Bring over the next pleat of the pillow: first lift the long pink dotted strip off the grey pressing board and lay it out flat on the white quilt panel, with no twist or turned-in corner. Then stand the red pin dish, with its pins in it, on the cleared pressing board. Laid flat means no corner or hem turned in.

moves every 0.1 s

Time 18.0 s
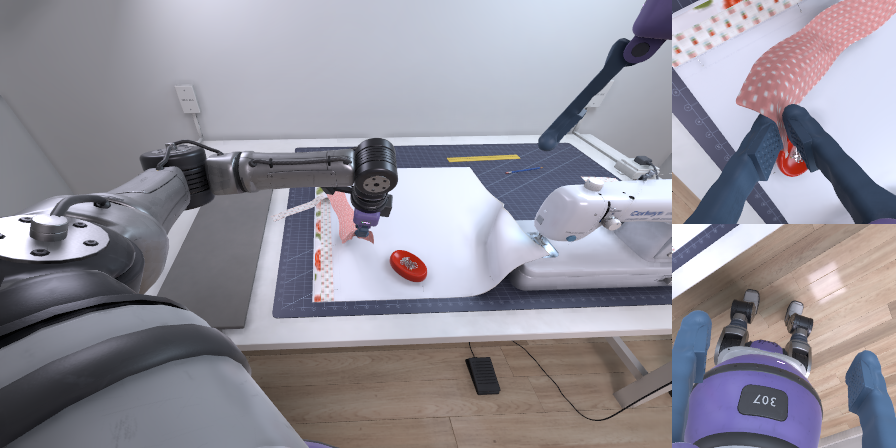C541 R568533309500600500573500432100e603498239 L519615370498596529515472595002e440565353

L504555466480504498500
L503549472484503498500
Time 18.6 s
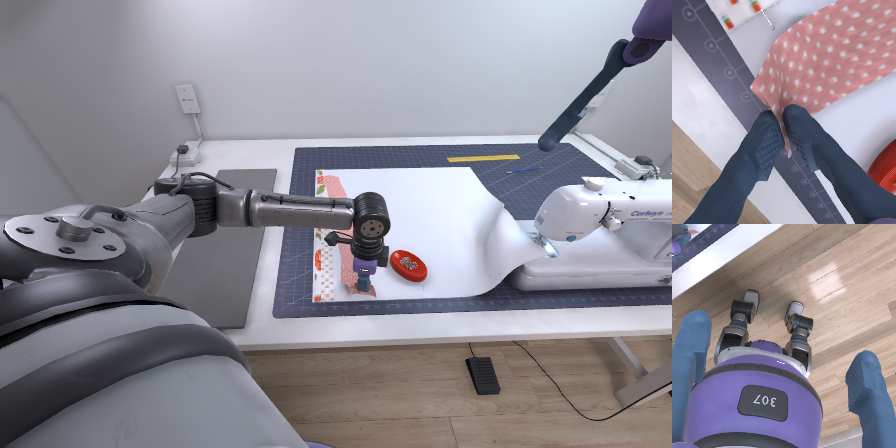C541 R568533309500600500573500432100e603498239 L521642355501600501520499598002e441576349

hold
hold
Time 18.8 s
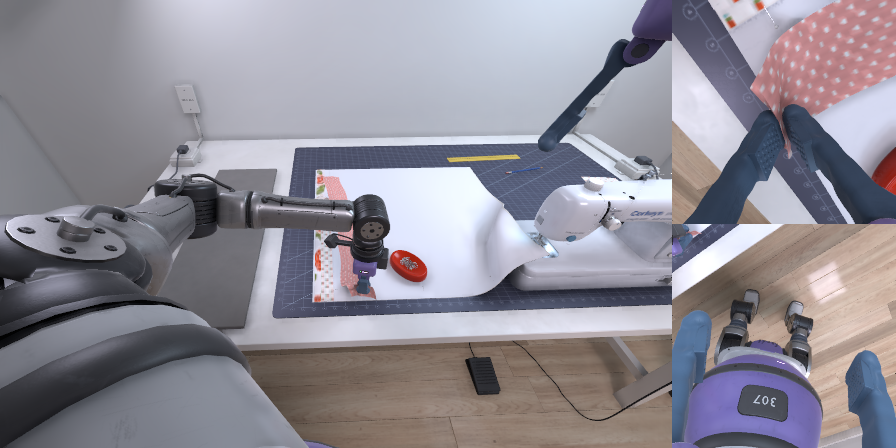C541 R568533309500600500573500432100e603498239 L521643355501600500519500598002e441576349

hold
hold
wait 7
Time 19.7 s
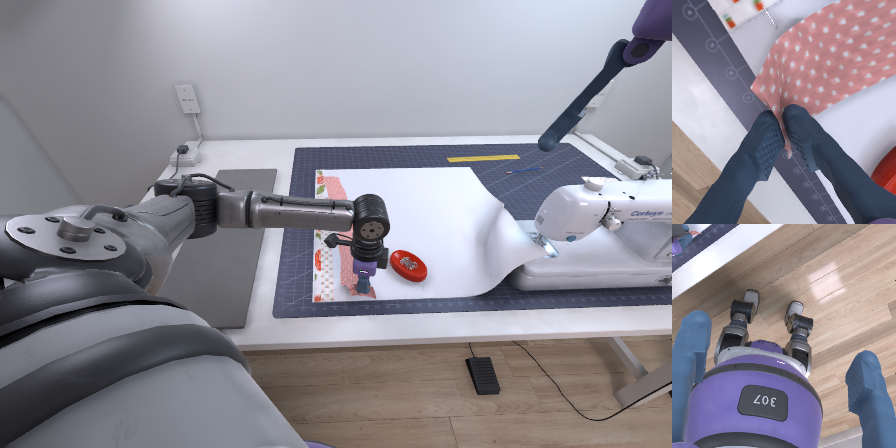C541 R568533309500600500573500432100e603498239 L521643355501600500519500598002e441576349

L500505501
L500510503
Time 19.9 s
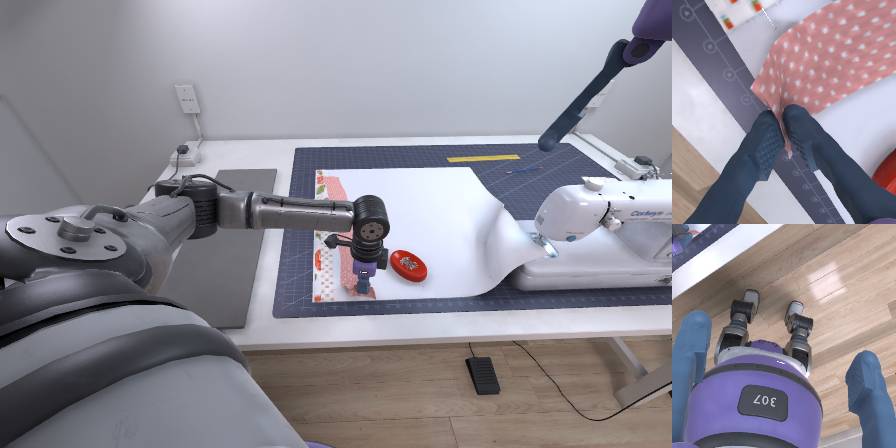C541 R568533309500600500573500432100e603498239 L521644355501600500519500598002e441576349

L501512506
L502511509
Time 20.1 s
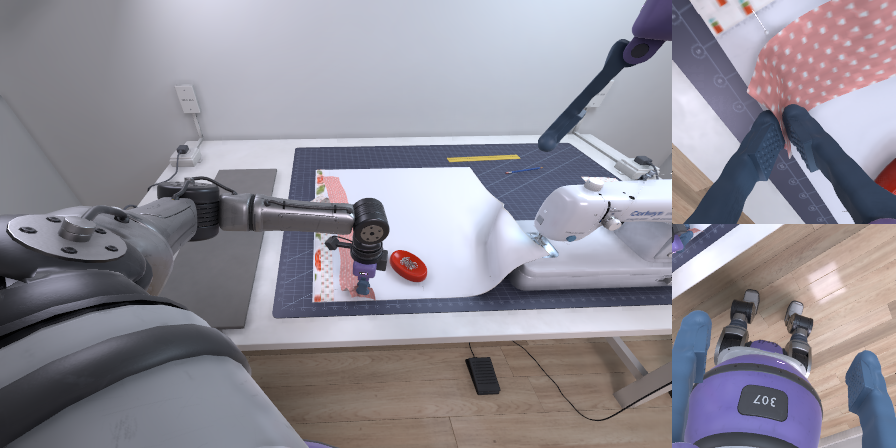C541 R568533309500600500573500432100e603498239 L521647357501600500519500598002e442577348

L502511510
L502510509
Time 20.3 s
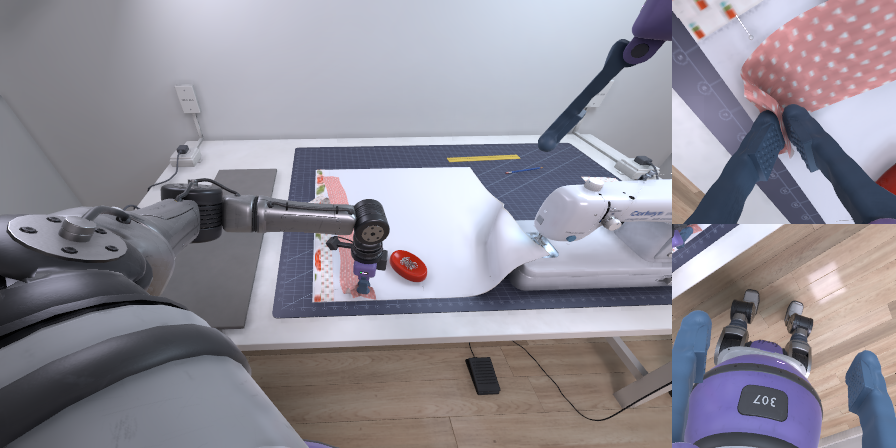C541 R568533309500600500573500432100e603498239 L521649359501600500519500598002e443578348

L501508507
L501505505
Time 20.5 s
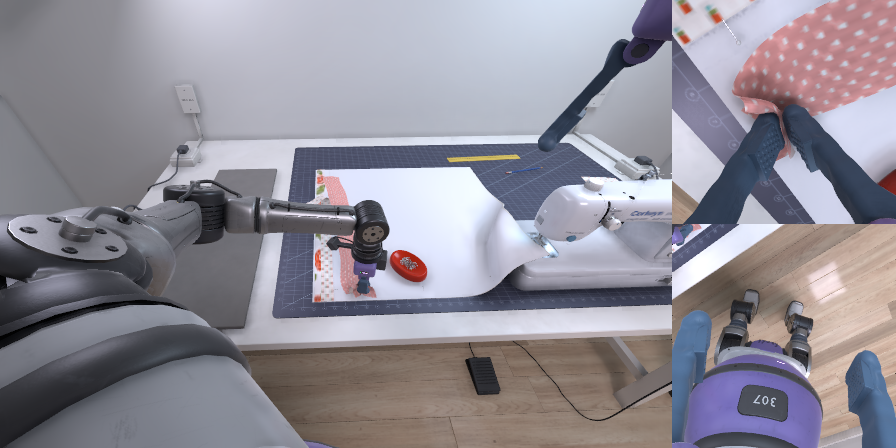C541 R568533309500600500573500432100e603498239 L522651360501600500519500598002e444579348

hold
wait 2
L500501500
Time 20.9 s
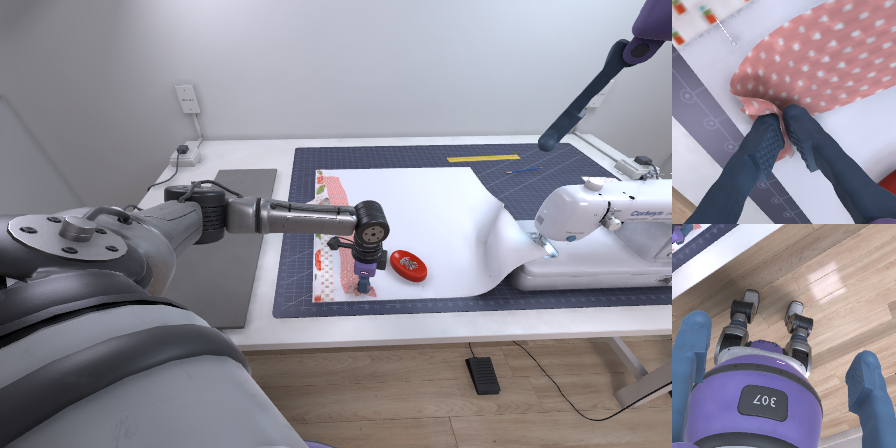C541 R568533309500600500573500432100e603498239 L522651361501600500519500598002e444579348

L500503500501500500500
L499504498505500499500
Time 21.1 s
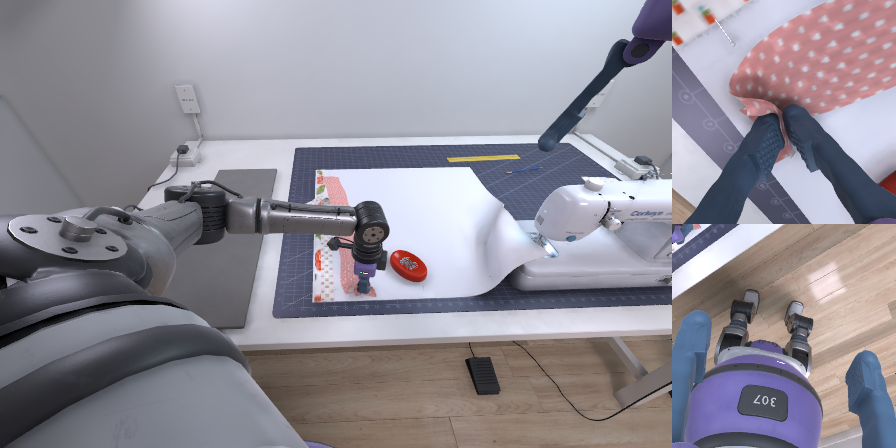C541 R568533309500600500573500432100e603498239 L522651361501600501519499598002e444579348

L499503494510500498500
L498503490514500498500
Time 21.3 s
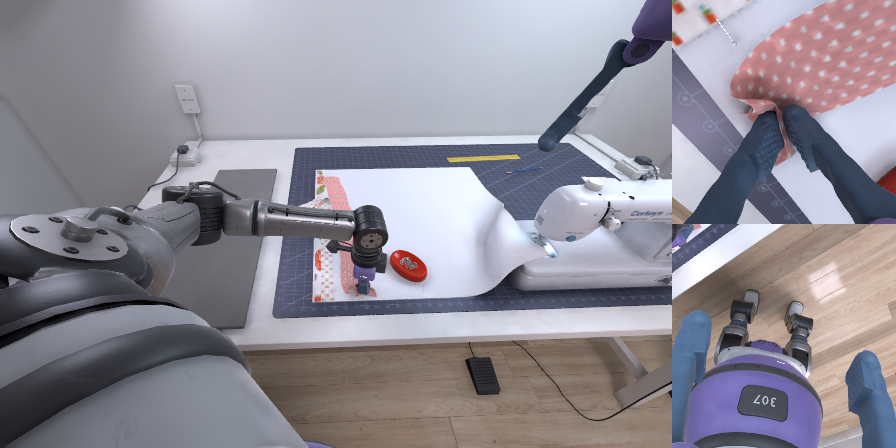C541 R568533309500600500573500432100e603498240 L522651360502600508519492598002e443579348

L497503486515500498500
L496503485514500498530
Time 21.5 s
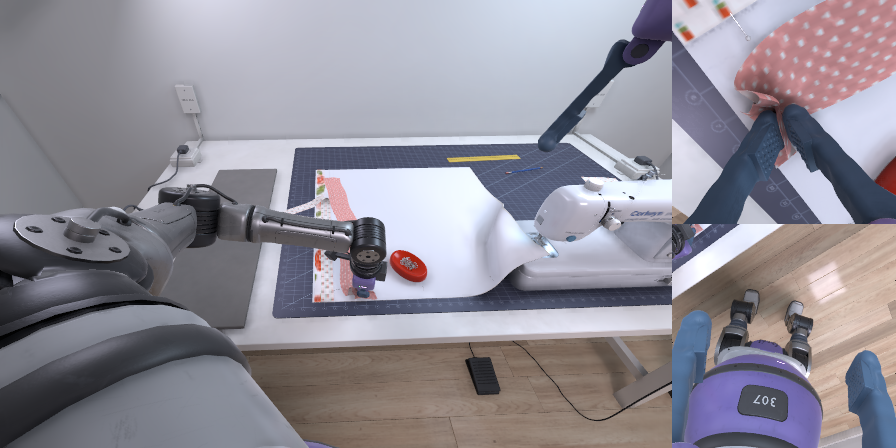C541 R568533309500600500573500432100e603498240 L522651358504598520519480596002e441580347

L497502488513500498500
L497501490510500498500
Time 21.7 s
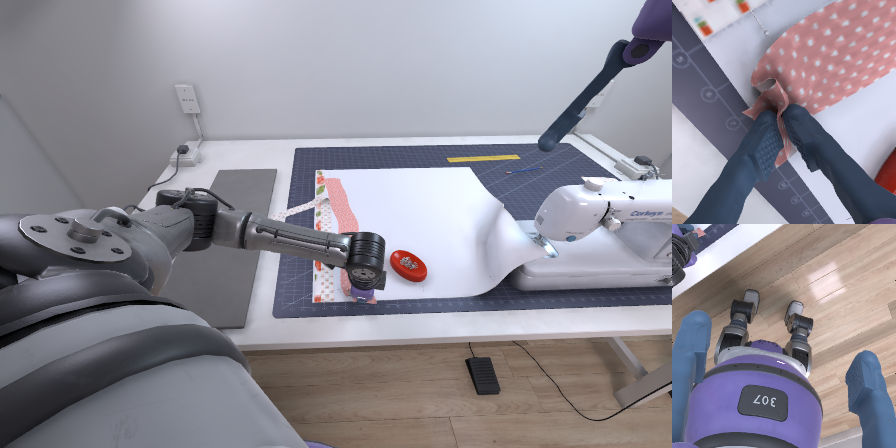C541 R568533309500600500573500432100e603498240 L521651355506595530518469593006e440581346

L497501489
L496505487
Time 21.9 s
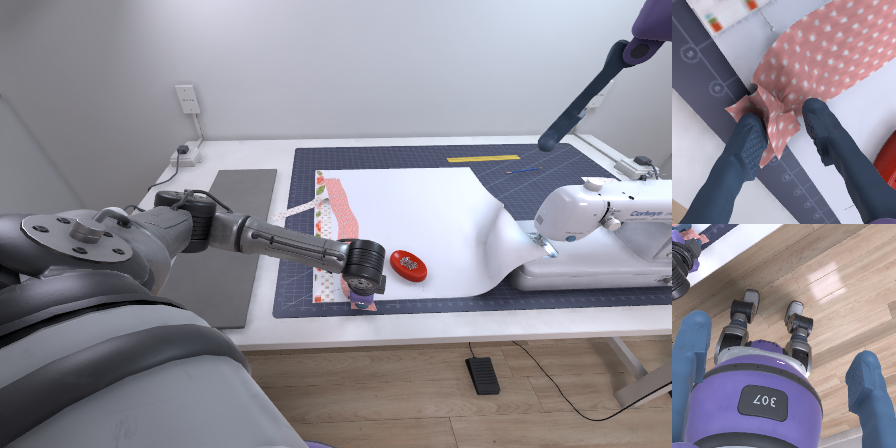C541 R568533309500600500573500432100e603498240 L521649354507594534518465592029e439581346

L496505486
L496505486
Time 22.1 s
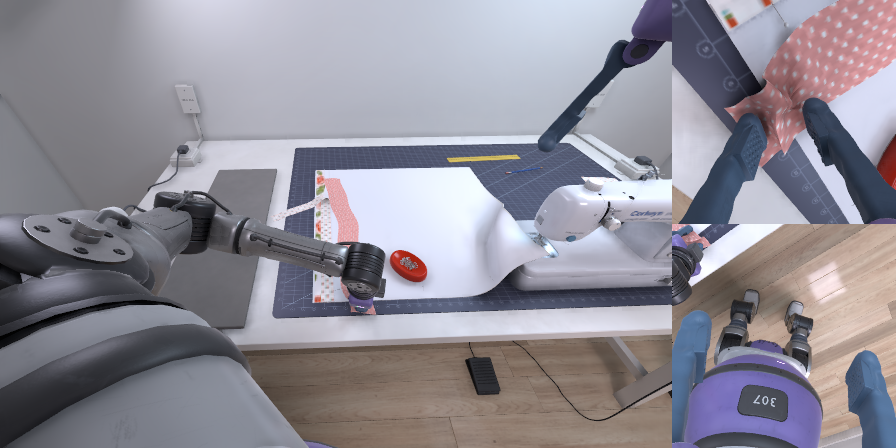C541 R568534309500600500573500432100e603498239 L520649351507594534518465592030e439581345

L497506489
L497506492
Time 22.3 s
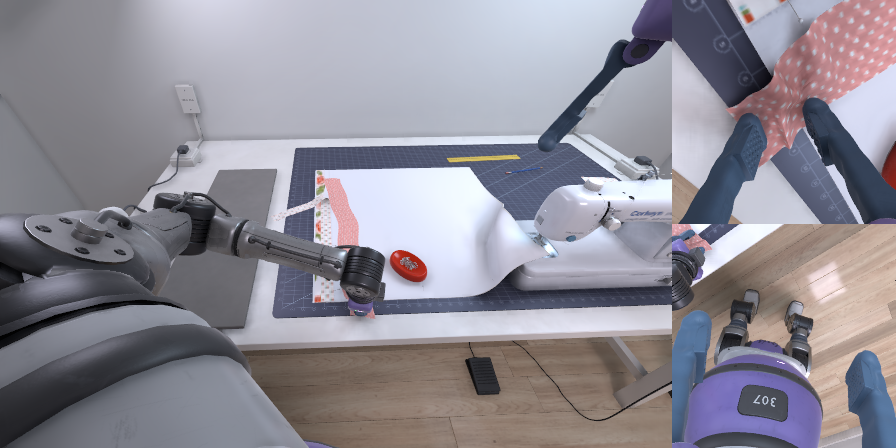C541 R568533309500600500573500432100e603498240 L520649349507594534518465592030e439582345

hold
L498506497
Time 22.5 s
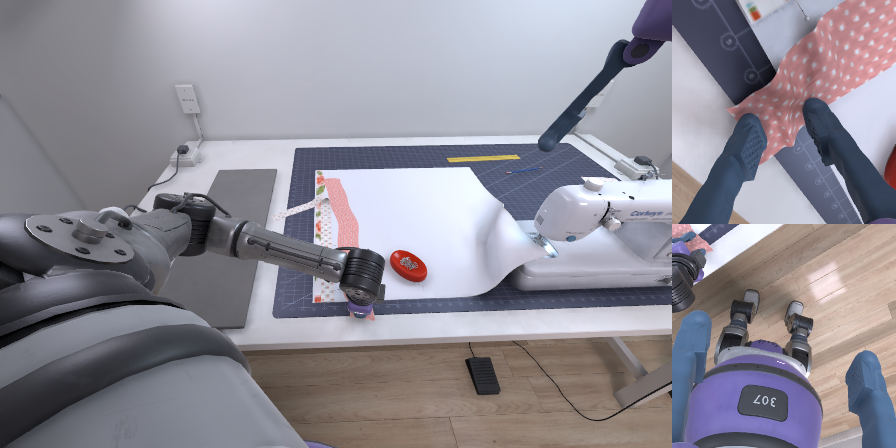C541 R568533309500600500573500432100e603498240 L520649348507594534518465592030e439582345

hold
hold
L498499498
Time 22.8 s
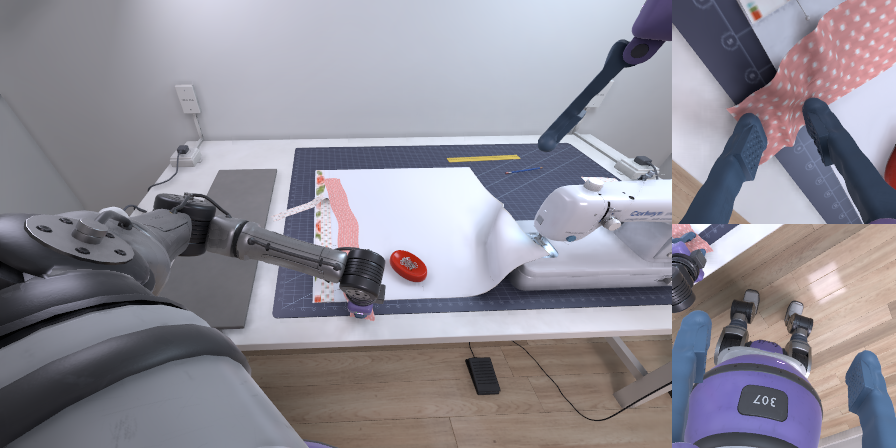C541 R568533309500600500573500432100e603498240 L520649348507594533518466592030e439582345

L499490498500500501540
L502478502500500500540
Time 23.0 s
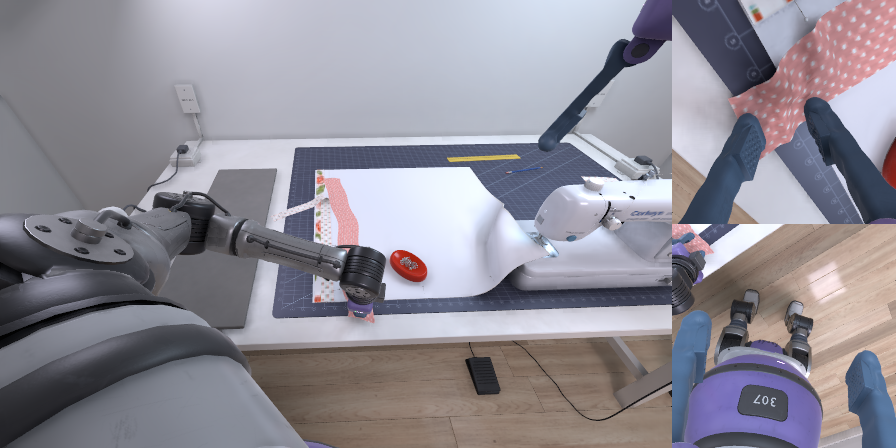C541 R568533309500600500573500432100e603498239 L520646347507594533518466592035e438581345

L505471505499502500540
L516475513496509502540
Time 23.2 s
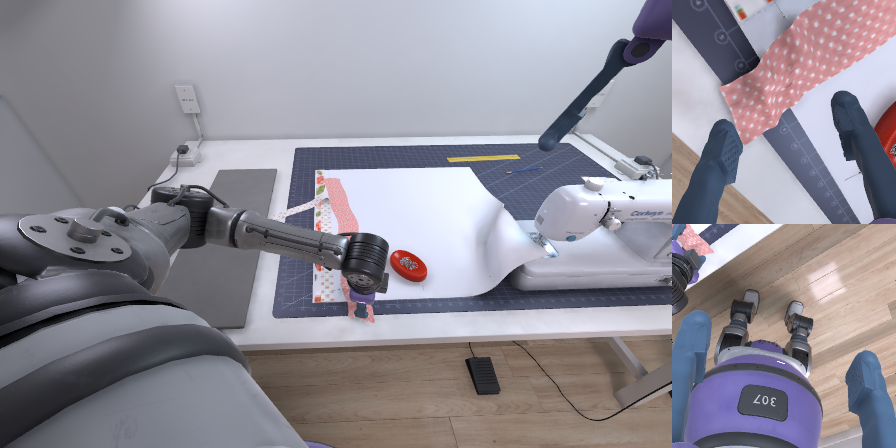C541 R568533309500600500573500432100e603498240 L521640349507594532521467592079e439579346

L527484522493516505532
L535493528490521506500
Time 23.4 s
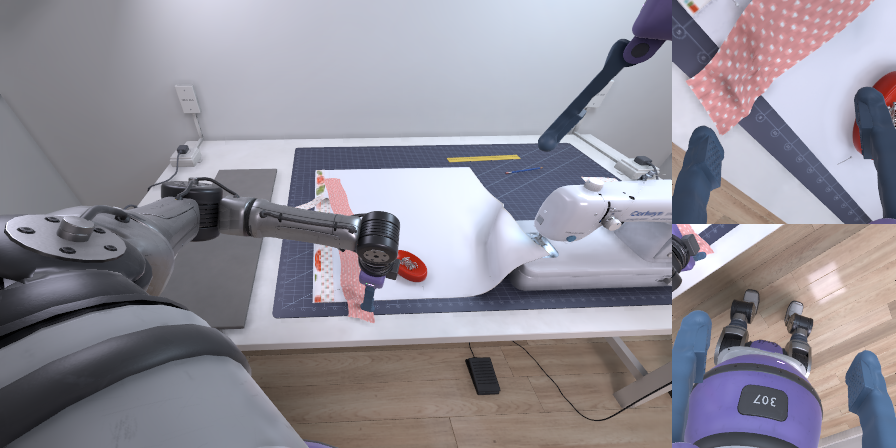C541 R568533309500600500573500432100e603498239 L528637355507597525536474590100e443577349

L538499530489522506500
L539501531490522506500
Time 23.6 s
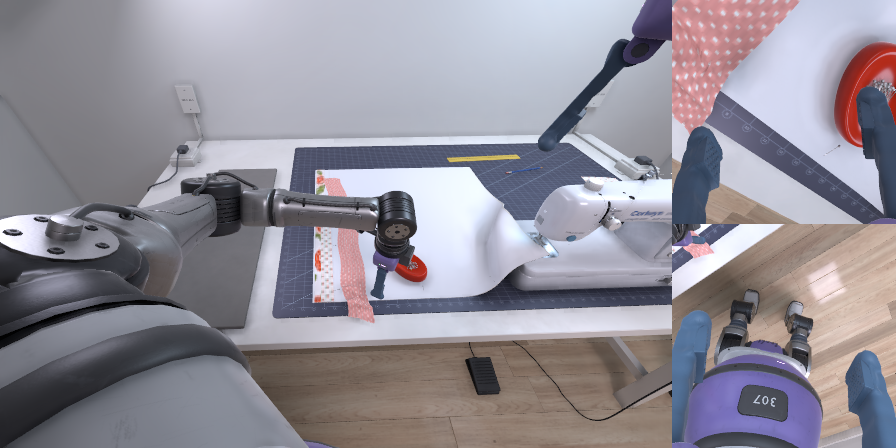C541 R568533309500600500573500432100e603498239 L537637361506599515551484584100e451576350

L537501530491522506500
L531501525492519505500
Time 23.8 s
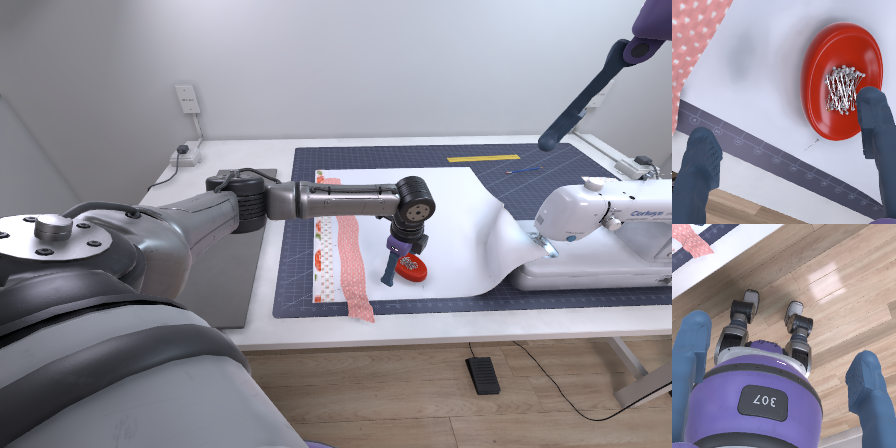C541 R568533309500600500573500432100e603498239 L545637368503600507565493576100e462575351

L525501520493515504500
L519501515496511502500
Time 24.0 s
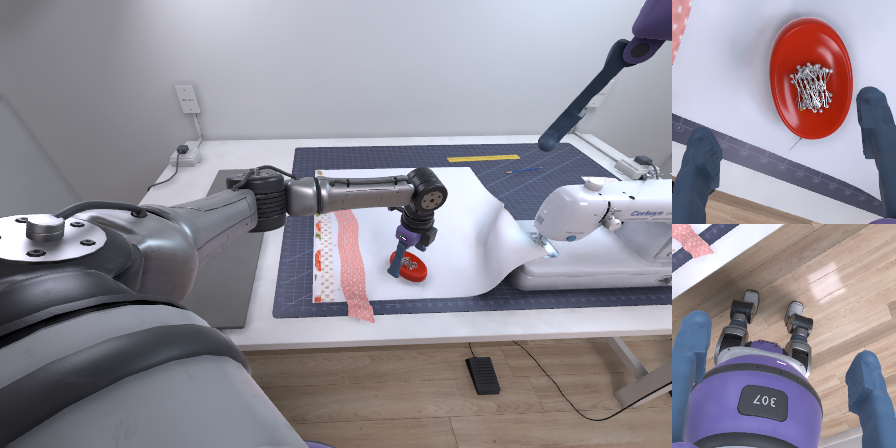C541 R568533309500600500573500432100e603498239 L550637372500600501572499569100e471574351

L513501511498508501500
L506501506499504501500
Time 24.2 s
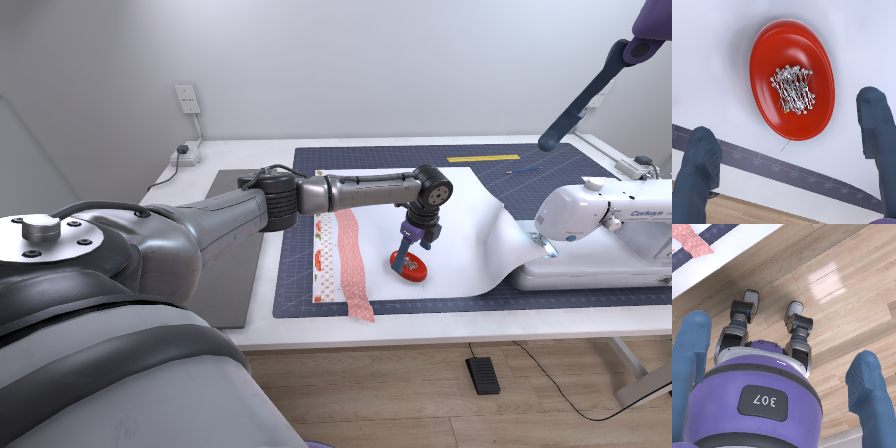C541 R568533309500600500573500432100e603498239 L552638374500600500576500565100e476573350

hold
hold
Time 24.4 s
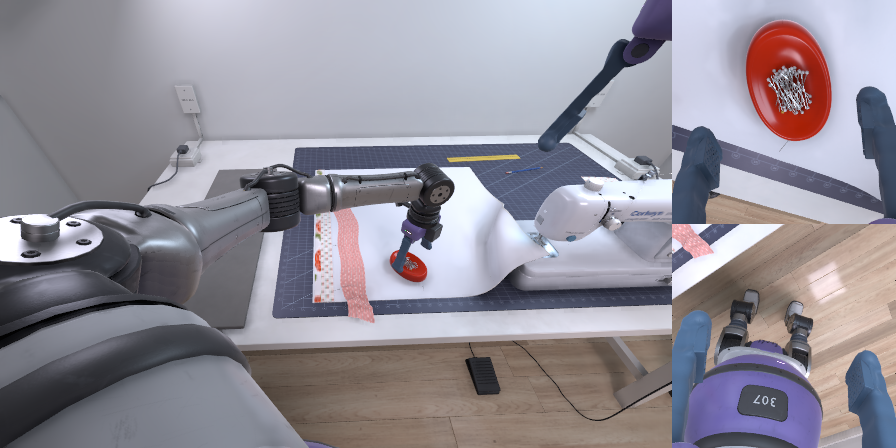C541 R568533309500600500573500432100e603498239 L553637374499600500576501565100e477573350

hold
hold
hold
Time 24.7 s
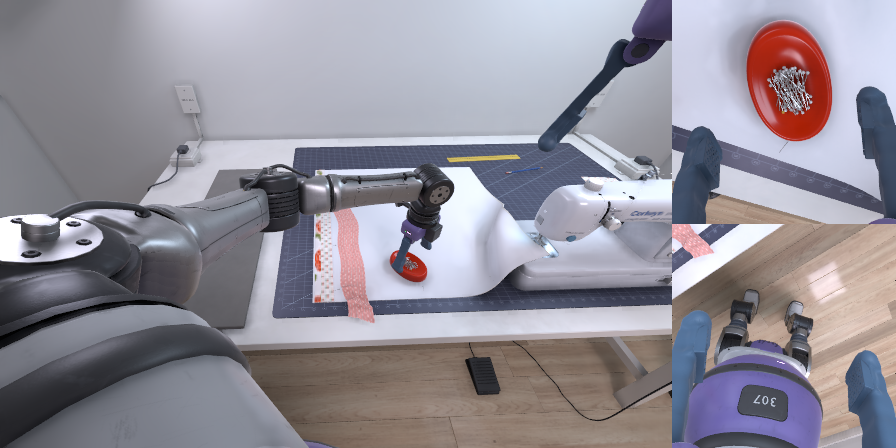C541 R568533309500600500573500432100e603498239 L552638374500600500576500565100e477573350

L497505506500501500500
L495511511
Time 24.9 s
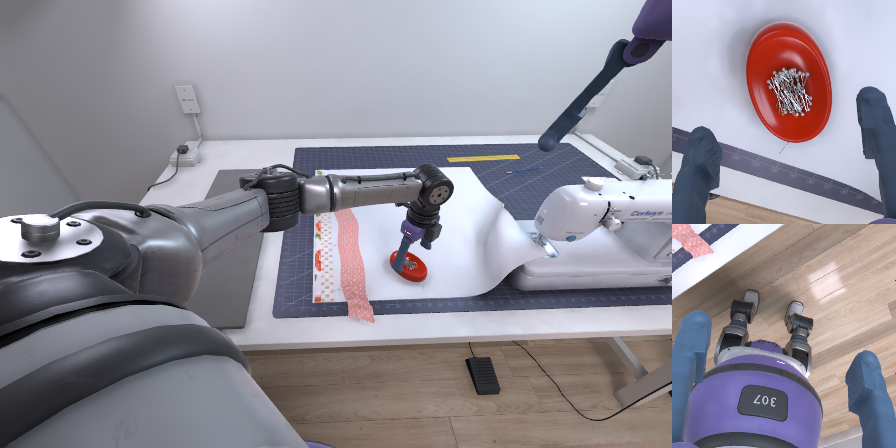C541 R568533309500600500573500432100e603498239 L552638375499600500576500565100e477573350

L497519509
L499525505
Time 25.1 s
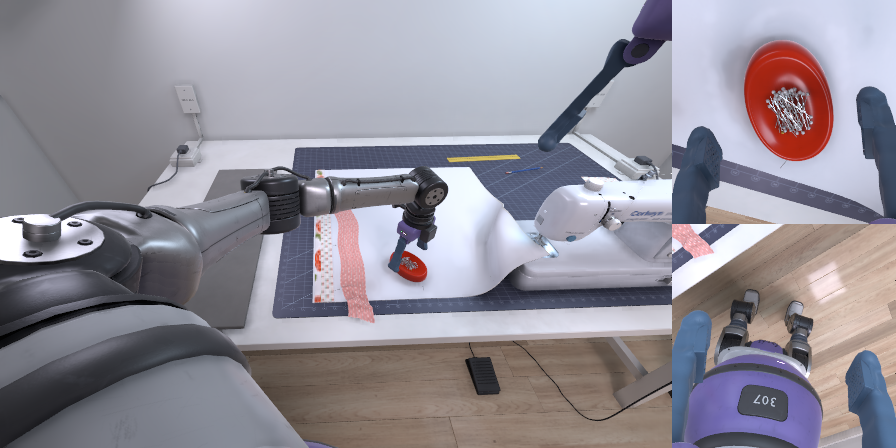C541 R568533309500600500573500432100e603498239 L551642377499600500577501564100e478574349

L499523502
L499517500
